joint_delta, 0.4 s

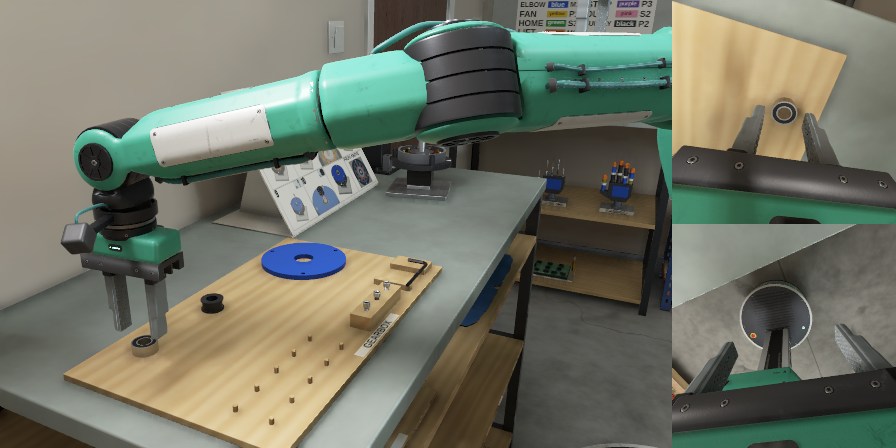R joints 142 42 -100 125 -44 89 -100, 346 -137 377, 0 1 -100, 0 -100 -1, 110. L joints 98 69 -118 48 -74 77 -96, 559 776 50, -1 0 -100, 96 29 -1, 43. Torso joints 619. Base. Camera -23 1126 403, 59 -74 -33, -78 -62 0

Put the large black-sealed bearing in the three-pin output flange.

L501500500503499500503500 B500500500
